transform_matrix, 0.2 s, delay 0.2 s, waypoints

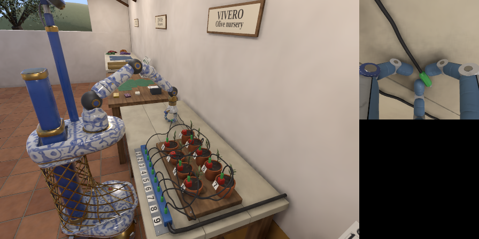R 604 75 -2, -1 -1 -100, -2 100 -1, 23, tips 0 -19 132, 16 10 132, -17 10 132. Base. Camera 43 -1114 680, 42 79 -45, 89 -45 3
matrix: -1.000 -0.021 -0.006 0.604 -0.021 1.000 -0.007 0.075 0.006 -0.007 -1.000 -0.002; gripper: 0.023; thumb: 0.000 -0.019 0.132; index: 0.016 0.010 0.132; middle: -0.017 0.010 0.132
base: 0.000 0.000 0.000

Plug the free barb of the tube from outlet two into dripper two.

matrix: -1.000 -0.021 -0.010 0.603 -0.021 1.000 -0.008 0.076 0.010 -0.007 -1.000 -0.005; gripper: 0.015; thumb: 0.000 -0.015 0.133; index: 0.016 0.009 0.133; middle: -0.013 0.007 0.133
